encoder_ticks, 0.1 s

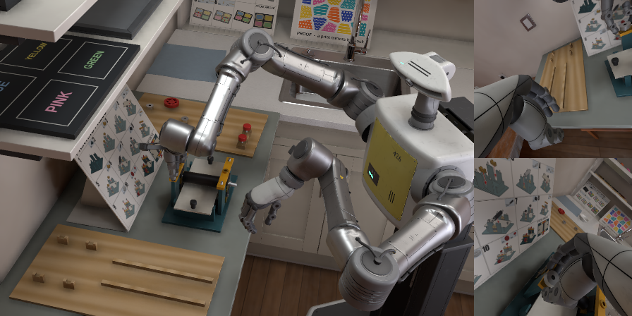R joints 113 42 -116 87 110 -98 160, 680 -246 145, -1 0 -100, -29 -96 0, 33, tips 15 26 134, 26 75 135, 7 76 135, -11 45 66. L joints 83 50 -63 140 62 -101 101, 526 59 183, 0 -1 -100, -100 2 0, 30, tips 15 -28 134, 25 -74 135, 7 -73 135, -11 -74 131. Torso joints 727. Base. Camera 1001 1096 1235, -29 -75 -60, -95 32 6
3330,2523,733,3033,3298,936,3872,33,15,26,134,26,75,135,7,76,135,-11,45,66,2988,2615,1328,3639,2751,894,3197,30,15,-28,134,25,-74,135,7,-73,135,-11,-74,131,727,0,0,2048

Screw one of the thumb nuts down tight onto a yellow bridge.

3331,2526,733,3037,3298,937,3873,32,15,27,134,25,75,135,7,75,135,-11,44,70,2988,2614,1328,3638,2751,894,3197,29,15,-28,134,25,-74,135,7,-73,135,-11,-74,131,727,0,0,2048
